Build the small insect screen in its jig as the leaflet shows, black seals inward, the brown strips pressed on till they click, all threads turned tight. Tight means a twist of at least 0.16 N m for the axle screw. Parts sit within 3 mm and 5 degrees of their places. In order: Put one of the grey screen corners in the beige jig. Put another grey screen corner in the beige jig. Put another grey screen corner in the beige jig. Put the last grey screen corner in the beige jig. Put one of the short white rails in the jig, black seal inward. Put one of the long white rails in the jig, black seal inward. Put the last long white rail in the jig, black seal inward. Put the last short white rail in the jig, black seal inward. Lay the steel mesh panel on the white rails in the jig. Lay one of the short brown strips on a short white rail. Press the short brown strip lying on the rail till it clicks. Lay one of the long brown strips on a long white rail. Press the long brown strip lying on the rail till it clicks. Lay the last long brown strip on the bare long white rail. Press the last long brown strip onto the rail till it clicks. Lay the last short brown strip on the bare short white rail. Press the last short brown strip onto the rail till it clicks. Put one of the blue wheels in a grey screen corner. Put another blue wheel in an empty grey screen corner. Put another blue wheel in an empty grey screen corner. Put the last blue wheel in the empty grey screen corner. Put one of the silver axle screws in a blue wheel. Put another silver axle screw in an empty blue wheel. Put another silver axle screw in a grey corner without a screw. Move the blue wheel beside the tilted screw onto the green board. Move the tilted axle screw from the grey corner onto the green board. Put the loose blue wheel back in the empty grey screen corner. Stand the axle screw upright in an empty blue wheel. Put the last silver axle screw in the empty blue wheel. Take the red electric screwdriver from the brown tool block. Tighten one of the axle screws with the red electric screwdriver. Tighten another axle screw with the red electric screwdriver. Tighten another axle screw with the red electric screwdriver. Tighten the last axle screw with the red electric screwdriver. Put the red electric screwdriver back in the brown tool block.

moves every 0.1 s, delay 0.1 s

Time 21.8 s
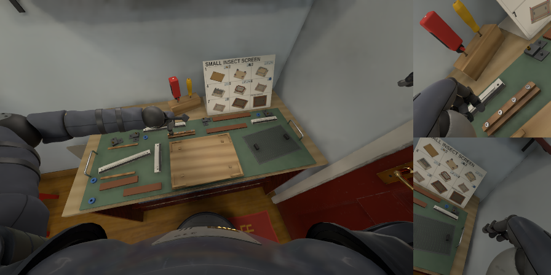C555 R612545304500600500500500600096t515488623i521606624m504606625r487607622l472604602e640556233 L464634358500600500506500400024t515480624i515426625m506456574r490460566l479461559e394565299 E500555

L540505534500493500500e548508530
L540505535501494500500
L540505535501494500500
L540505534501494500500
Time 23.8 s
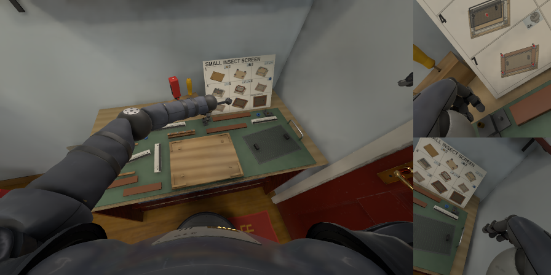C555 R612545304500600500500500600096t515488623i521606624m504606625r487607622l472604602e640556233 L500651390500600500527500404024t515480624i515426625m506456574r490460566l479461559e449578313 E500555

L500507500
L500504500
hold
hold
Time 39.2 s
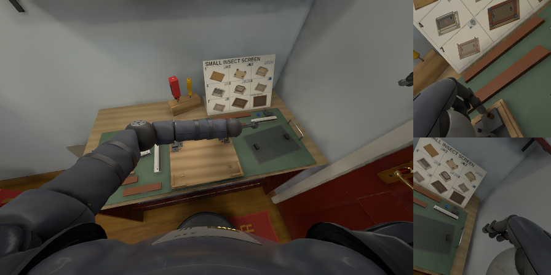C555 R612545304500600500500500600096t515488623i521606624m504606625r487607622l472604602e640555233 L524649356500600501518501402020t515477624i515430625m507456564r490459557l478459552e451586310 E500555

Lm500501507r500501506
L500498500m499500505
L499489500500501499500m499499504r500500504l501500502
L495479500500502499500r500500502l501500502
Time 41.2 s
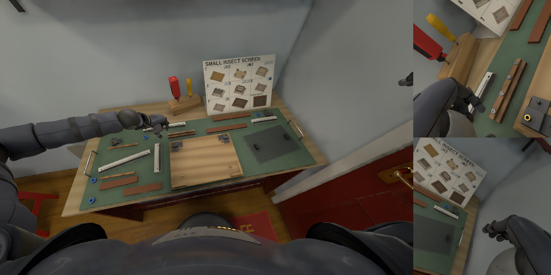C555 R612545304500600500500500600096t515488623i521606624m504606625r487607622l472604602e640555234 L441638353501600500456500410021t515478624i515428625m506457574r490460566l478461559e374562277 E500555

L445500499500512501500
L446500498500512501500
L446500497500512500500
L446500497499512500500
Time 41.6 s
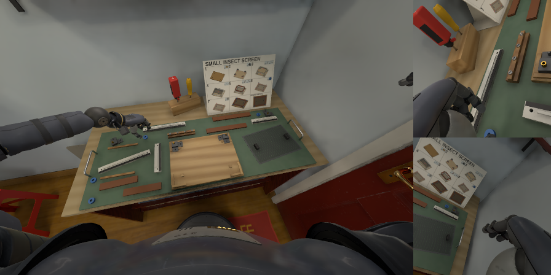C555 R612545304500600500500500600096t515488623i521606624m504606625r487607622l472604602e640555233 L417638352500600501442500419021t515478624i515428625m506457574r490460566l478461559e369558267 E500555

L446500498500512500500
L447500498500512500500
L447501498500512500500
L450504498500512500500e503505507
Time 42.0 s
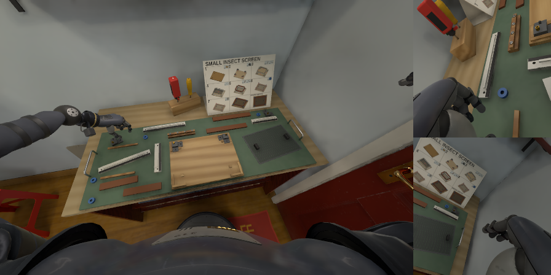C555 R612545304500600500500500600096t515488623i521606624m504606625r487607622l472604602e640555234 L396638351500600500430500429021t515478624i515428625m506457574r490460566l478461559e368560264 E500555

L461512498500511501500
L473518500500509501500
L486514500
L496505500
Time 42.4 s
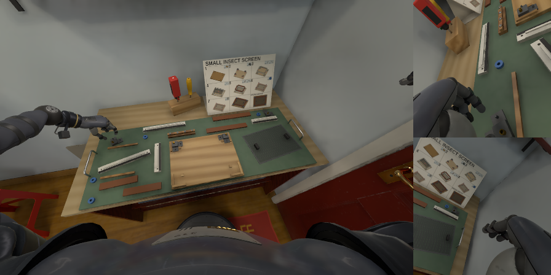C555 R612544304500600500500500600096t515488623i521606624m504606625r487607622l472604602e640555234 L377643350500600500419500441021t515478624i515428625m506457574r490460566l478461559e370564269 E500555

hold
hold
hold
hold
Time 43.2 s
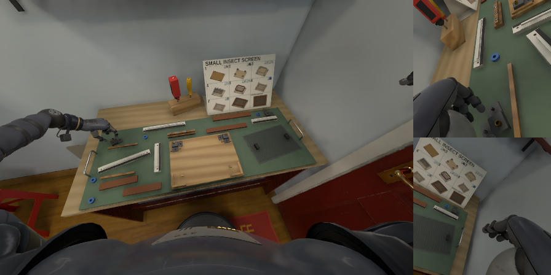C555 R612544304500600500500500600096t515488623i521606624m504606625r487607622l472604602e640555234 L377648351500600500419500441023t515480624i515427626m506457574r490460566l478461559e372567270 E500555

L500509500
L500506500
hold
hold
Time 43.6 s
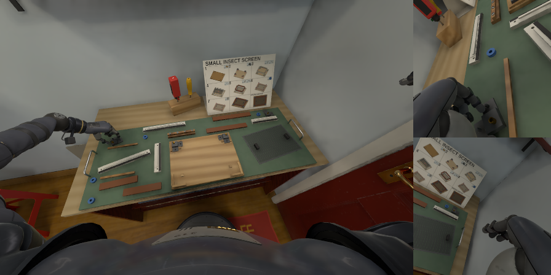C555 R612544304500600500500500600096t515488623i521606624m504606625r487607622l472604602e640555234 L377652351500600500419500441023t515480624i515427626m506457574r490460566l478461559e372569271 E500555

hold
Lt500495500i500506500
hold
Lt500495500i500506500
Lt500496500i500506500
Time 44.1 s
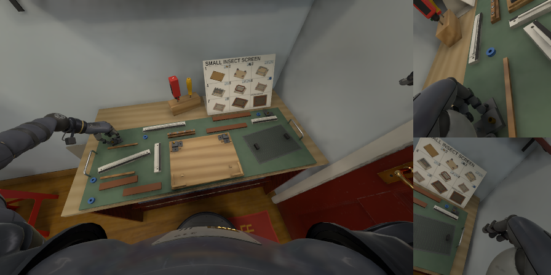C555 R612544304500600500500500600096t515488623i521606624m504606625r487607622l472604602e640555234 L377652351500600500419500441017t515476624i515431626m506457574r490460566l478461559e372569271 E500555

Lt500496500i500506500
Lt501497499i501504499
Lt501493498i501508497m500500498r500500498l501500498
Lt501488497i502511496m500500497r500500497
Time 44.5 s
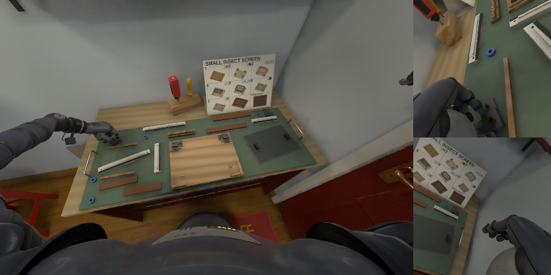C555 R612544304500600500500500600096t515488623i521606624m504606625r487607622l472604602e640555234 L377652351500600500419500441015t515475624i515433626m506457574r490460566l478461559e372569271 E500555

Ll501499497
Lm500500497r500500497
L500495500m500500497r500500497l501500498
L500487500m500500497r500500497l500500498
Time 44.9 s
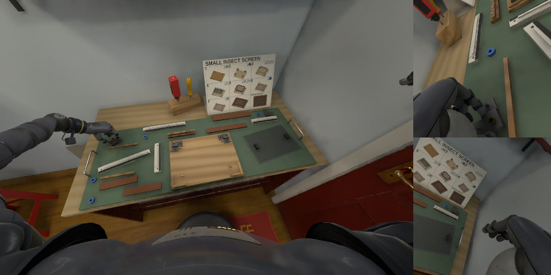C555 R612544304500600500500500600096t515488623i521606624m504606625r487607622l472604602e640555234 L377652350500600500419500441014t515474624i516434625m506456570r490460562l479460556e372568271 E500555

L505479497501501500500m500500497r500500497l500500498
L513473492501503500500
L525476485501505499500m500500497r500499497l500499498
L538486479502506499500e490485479
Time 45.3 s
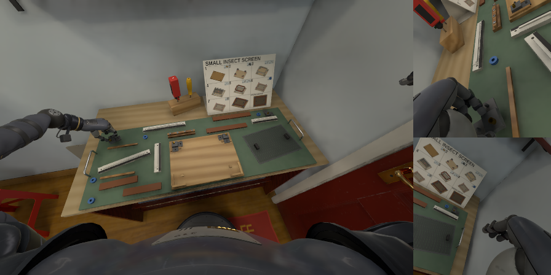C555 R612544304500600500500500600096t515488623i521606624m504606625r487607622l472604602e640555234 L381642348500600501417500444014t515474624i516434625m506456567r490460559l479460554e368563264 E500555

L546495474502506499500m500500497l500499498
L548498473502506499500m500499498r500499498
L548500472501506499500
L548500472501506499500
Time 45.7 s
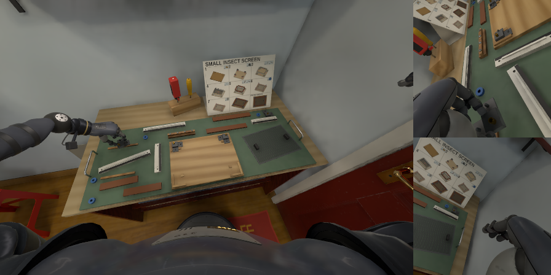C555 R612545304500600500500500600096t515488623i521606624m504606625r487607622l472604602e640556233 L401640337501600504412503452015t515474624i516434625m506456563r490459557l478459552e365559256 E500555

L548500472502506499500t502488497m500499499r499498499l500499499
L548500472502506499500
L548500472502506498500
L548500473502506498500
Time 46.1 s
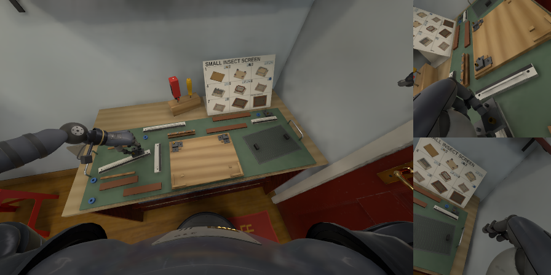C555 R612545304500600500500500600096t515488623i521606624m504606625r487607622l472604602e640556233 L419641326502600506409504459015t515474624i516434625m506455563r490457556l478458551e364559253 E500555

L548500473501506499500e502501508
L548500473501506499500
L548499474502506499500
L548500472502507499500
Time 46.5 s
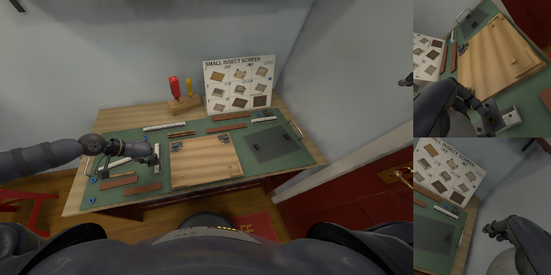C555 R612545304500600500500500600096t515488623i521606624m504606625r487607622l472604602e640556233 L441640315504600509406507468015t516474624i516434625m506455562r490457556l478458551e365559255 E500555

L547500473502506499500
L544501475501505499500
L536505479501505498500
L524513486501504499500
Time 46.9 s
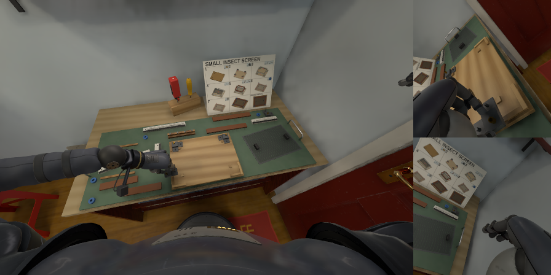C555 R612545304500600500500500600096t515488623i521606624m504606625r487607622l472604602e640555234 L461640303506599511403508477015t516474624i516434625m506455562r490457556l478458551e368565263 E500555

L513514493
hold
L500502499
L500500500
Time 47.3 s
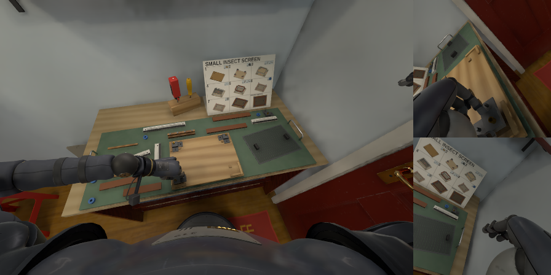C555 R612545304500600500500500600096t515488623i521606624m504606625r487607622l472604602e640555233 L469645299507599511402509480015t516474624i516434625m506455562r490457556l478458551e371571267 E500555

hold
L500501501500501500500
L499505501
L500507501
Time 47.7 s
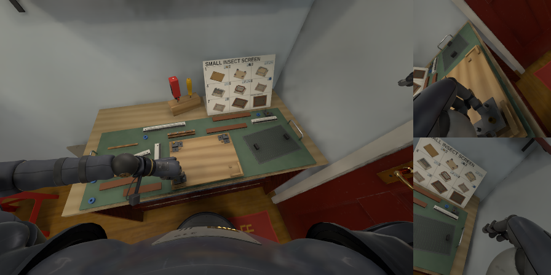C555 R612545304500600500500500600096t515488623i521606624m504606625r487607622l472604602e640556233 L469645299507599511402510481015t516474624i516434625m506455562r490457556l478458551e371571267 E500555

L500506500
L499504499
L498502498
L498501498
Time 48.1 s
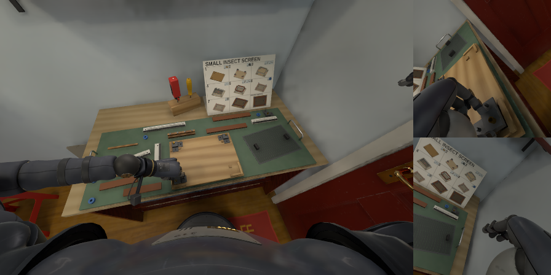C555 R612545304500600500500500600096t515488623i521606624m504606625r487607622l472604602e640556233 L469648299507599511402510481015t516474624i516434625m506455562r490457556l478458551e371572267 E500555

L499500498
L500501499498500502500
L501502501495500504500t500490498
L501503502493500505500
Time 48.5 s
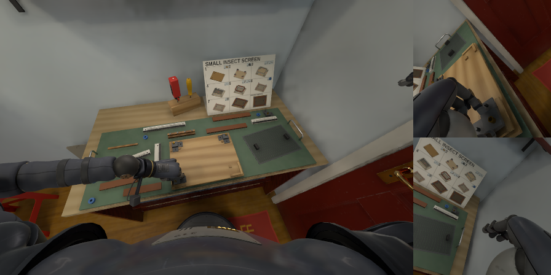C555 R612545304500600500500500600096t515488623i521606624m504606625r487607622l472604602e640556233 L468648299506599510402508481015t515473624i516433625m506455562r490457556l478458551e371572267 E500555

L502503502492500505500e508497518
L501502502494500504500
hold
hold
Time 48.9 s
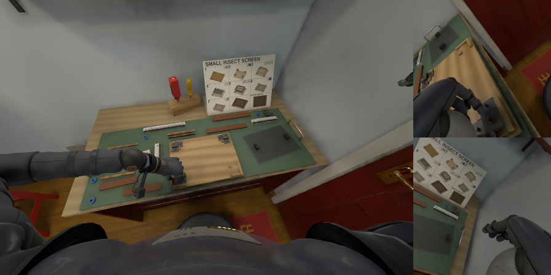C555 R612545304500600500500500600096t515488623i521606624m504606625r487607622l472604602e640556233 L468649299500600500402500481015t515474624i516433625m506455562r490457556l478458551e374571274 E500555

L500500500
hold
Rm500499500
Ri498500500m500485500r500492501l500499501
Ri496500500m500453485r500462496l502480507
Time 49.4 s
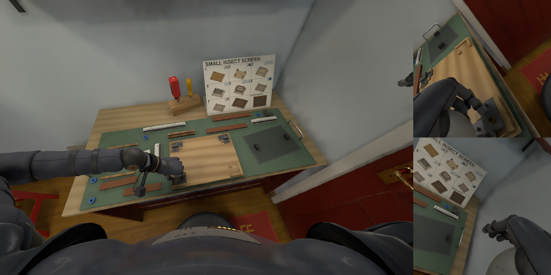C555 R612545304500600500500500600096t515488623i521606624m504605625r487606622l472604602e640556233 L468649299499600500402499481015t515474624i516433625m506455562r490457556l478458551e375571274 E500555

Ri495500500m501445465r502437471l505448498
Rm502459453r502447450l507438471
Ri498500500m502483465r502475452l505460452
Rr501496473l502487464
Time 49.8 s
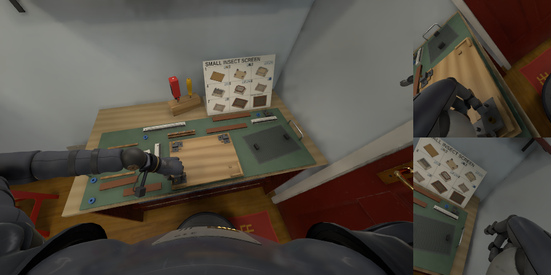C555 R612545304500600500500500600072t515488623i516604624m505546584r489541583l478542588e640556233 L468649299499600500402499481015t515474624i516433625m506455562r490457556l478458551e375571274 E500555

Rm501499495l500500483
hold
Rt500508501i500492501m500500499r500500499l500501497 Lt500495499i500506499
Rt500512501i500489501 Lt500501500i500501500
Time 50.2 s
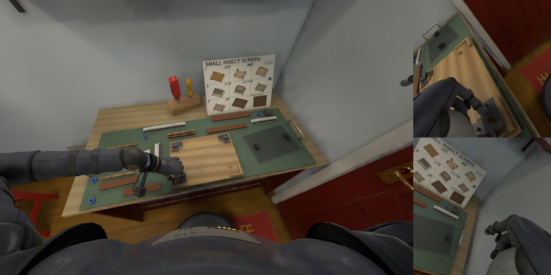C555 R612545304500600500500500600071t515488623i515605624m507544575r490540567l478538561e640556233 L468649299499600500402499481015t515474624i516433625m506455562r490457556l478458551e375571274 E500555

Rt500513501i500488501 Lt500502500i500499500
Rt500513500i500487500 Lt500503500i500497500
Rt500513500i500486500l501500500 Lt500502500i500497500
Rt500513500i500488500 Lt500502500
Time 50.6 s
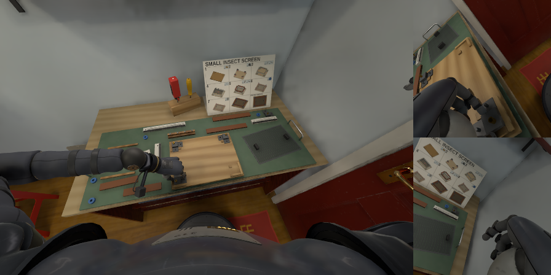C555 R612545304500600500500500600045t515505624i515588625m506544574r490540566l478539560e640556233 L468649299499600500402499481019t515476624i515431625m506455562r490457556l478458551e375571274 E500555

Rt500512500i500489500 Lm500501505r500501502l500501501
Rt500509500i500495500 Li500499500m500502507r500502506l501502505
Rt500502500i500495500 Lt500501500i500499500m500502507r500502504l500502504
Rt500502500 Li500499500m500500503r500501507l501502506
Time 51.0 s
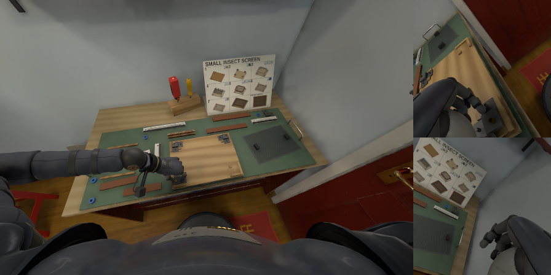C555 R612545304500600500500500600026t515518624i516576625m506544574r490540566l479539560e640556233 L468649299499600500402499481020t515478624i515429625m506456568r490459559l478460554e375571274 E500555

Rt500503499i500494499r500500499l500500499 Lm500500502r500501505
Rt501520495i502480495m500500497r500500497l500500498 Lm500500502r500501505l501500504
Rt500506499i500494499m500500499r500500499l500500499 Lm500500502r500500502
Rt500495501i499507501m500500501r500500501l500500501 Lm500500502l500500501
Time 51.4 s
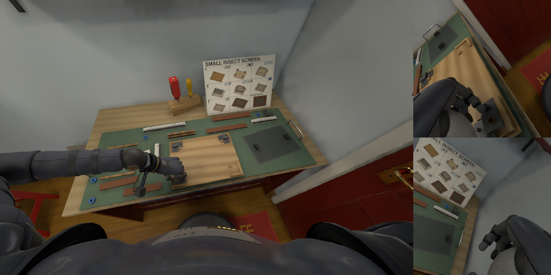C555 R612545304500600500500500600009t516529622i517562623m506544573r490540565l479539559e640556233 L468649299499600500402499481021t515478624i515428625m506457571r490460565l479461559e375571274 E500555

Ri498513503e500503504 Lm500500502e500500500
Lm500500502
Re500504504
R499503500 L500498500
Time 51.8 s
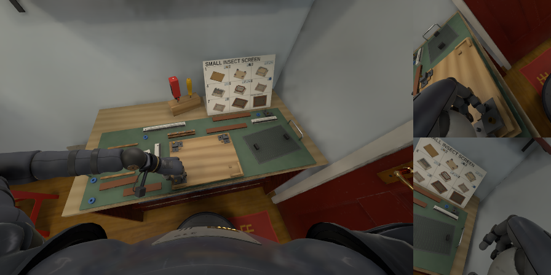C555 R612545304500600500500500600023t515520624i515573625m506544574r490540566l479539560e640556234 L469649299499600500402499481021t515478624i515428625m506457573r490460566l478461559e375571274 E500555

R498518502500499500500 L500491500
R496536503 L498482501
R495546503500499500500 L492477508
R494550504500498500500 L484478516
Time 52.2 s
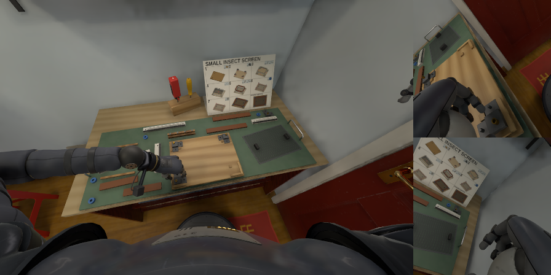C555 R611555305500600500499500600024t515519624i515574626m506544574r490540566l479539560e638566231 L468644300499600500402499481021t515478624i515428625m506457573r490460566l478461559e373568273 E500555

R494551505500498500500 L476485525m500500501
R494551505500498500500 L469493531
R493551505500498500500 L466498533
R494550504501498500500 L467500534
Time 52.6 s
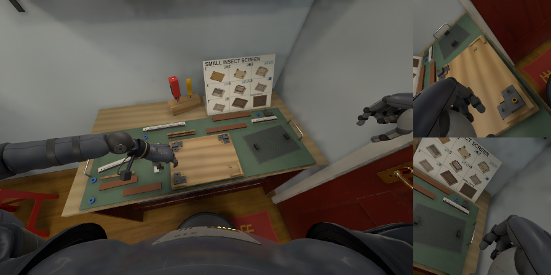C555 R608578307500600499495501600024t515519624i515574626m506544574r490540566l479539560e634579223 L456638311499600500402499481021t515478624i515428625m506457574r490460566l478461559e370562269 E500555

R494550506501498500500 L468503533500500499500
R493550509 L470507530
R492547516500498500500 L477516522
R492544523 L486521514
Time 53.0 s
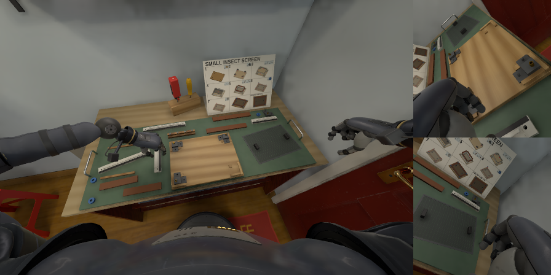C555 R605600310500600500493500600024t515519624i515574626m506544574r490540566l479539560e630586218 L443640325501600500402500480021t515478624i515428625m506457574r490460566l478461559e370564269 E500555

R491538531500498500500 L493515507
R491532536e511486528
R492523538501499500500
R492516537501499500500
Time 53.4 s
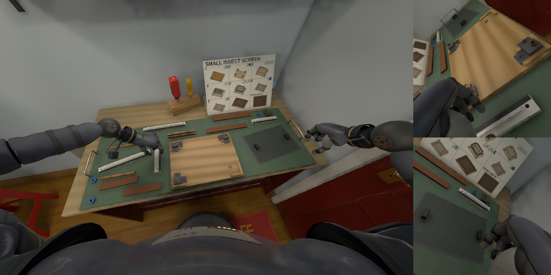C555 R601617324500600499490501599024t515519624i515574626m506544574r490540566l479539560e634580229 L440646328500600500402500481021t515478624i515428625m506457574r490460566l478461559e371565270 E500555

R493512535501499500500
R496509533e497507532
R496508533501500500500e488529529
R494509534501499500500e483533532
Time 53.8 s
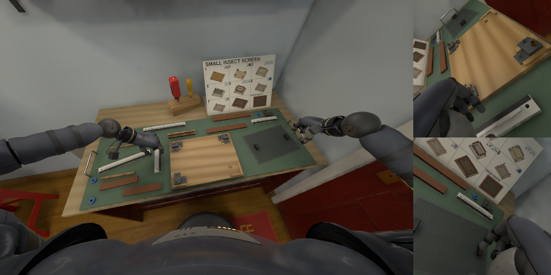C555 R598623339500600499488501599024t515519624i515574626m506544574r490540566l479539560e634582244 L440646328500600500402500481021t515478624i515428625m506457574r490460566l478461559e371565270 E500555

R492511540501498500500 L500500500
R490514546
R490515549500499500500
R490515549500498500500
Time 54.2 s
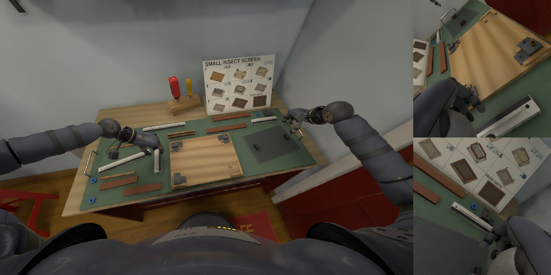C555 R594628354500600500486500599024t515519624i515574626m506544574r490540566l479539560e626592257 L440646328500600500402500481021t515478624i515428625m506457574r490460566l478461559e371565270 E500555

R491514548501498500500
R491515548
R492518546501499499500
R493521541501498499500
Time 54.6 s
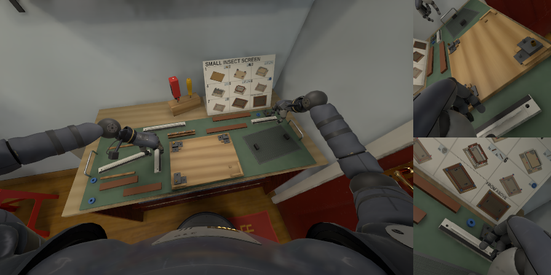C555 R589635379500600499483501598024t515519624i515574626m506544574r490540566l479539560e609598280 L440646328500600500402500481021t515478624i515428625m506457574r490460566l478461559e371565270 E500555

R495526529
R498526517501500500500
R501515507
hold
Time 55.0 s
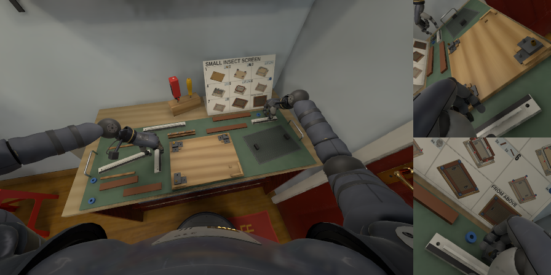C555 R587646390500600499480501598024t515519624i515574626m506544574r490540566l479539560e601598288 L440646328500600500402500481021t515478624i515428625m506457574r490460566l478461559e371565270 E500555

hold
R501500499500500500500
hold
hold
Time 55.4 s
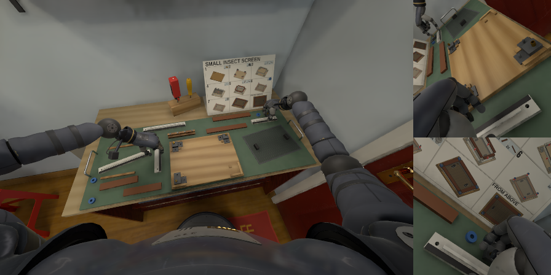C555 R587646390500600500480500598024t515519624i515574626m506544574r490540566l479539560e601598288 L440646328500600500402500481021t515478624i515428625m506457574r490460566l478461559e371565270 E500555

R501508500
R500516499
R500516499
R501512500
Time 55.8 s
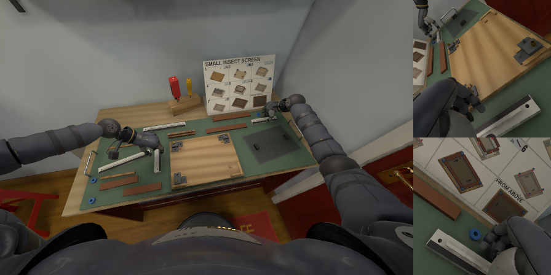C555 R587651390500600499481501598024t515519624i515574626m506544574r490540566l479539560e600600287 L440646328500600500402500481021t515478624i515428625m506457574r490460566l478461559e371565270 E500555

R500508501
R499506500
R499503500
hold
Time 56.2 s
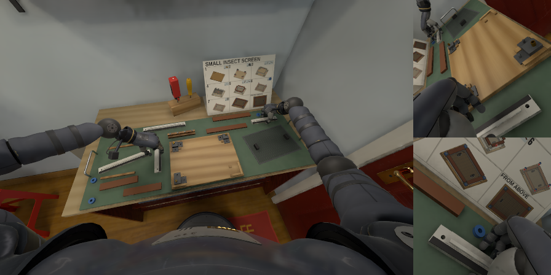C555 R587654390500600500481500598024t515519624i515574625m506544574r490540566l479539560e599600288 L440646328500600500402500481021t515478624i515428625m506457574r490460566l478461559e371565270 E500555

hold
Rt500505500i500494500
hold
Rt500505500
R501501499t500504500i501493500
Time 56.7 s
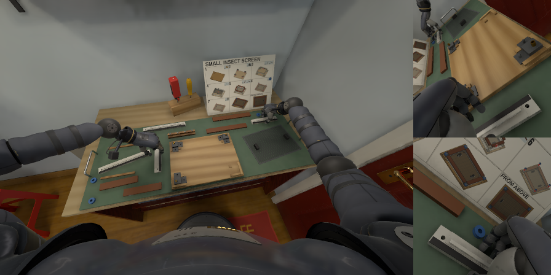C555 R587654390500600500481500598018t515524624i515570626m506544574r490540566l479539560e599600288 L440646328500600500402500481021t515478624i515428625m506457574r490460566l478461559e371565270 E500555

Rt500504500
Ri500493499
Rt500502500i500495499
Rt500506499i501491498m500500498r500500498l500500498
